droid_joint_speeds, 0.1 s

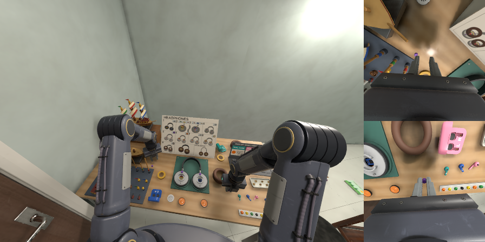R joints -15 40 -22 122 -18 21 15, 376 -215 82, -1 -1 -100, -1 -100 1, 11. L joints -2 53 -17 87 -11 39 32, 528 263 65, 0 0 -100, 53 -85 0, 26. Torso joints 584. Base. Camera 59 11 809, 77 10 -63, 12 -99 0

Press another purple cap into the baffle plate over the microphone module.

[-0.66, 0.36, 0.11, -0.24, 0.25, 0.13, 0.56, 1.00, 0.06, 0.03, 0.00, 0.04, -0.01, -0.09, -0.04, 0.77, 0.000, 0.000, 0.000, 0.00]
